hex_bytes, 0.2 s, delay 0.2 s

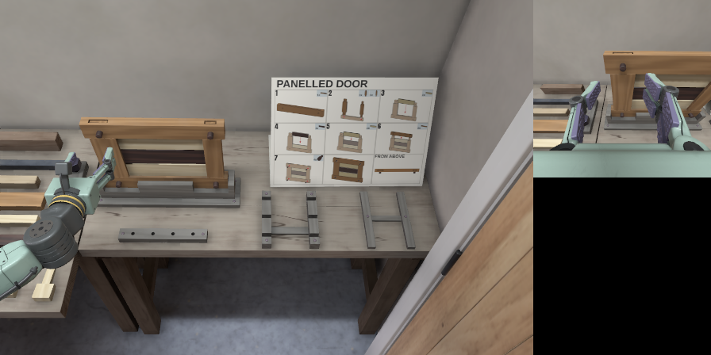R -359 812 638, 0 27 96, 100 0 1, 70. Base. Camera 1078, 2 81 59, 100 -2 0

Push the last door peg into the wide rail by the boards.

7D980A7328006E37FE6AD800800800
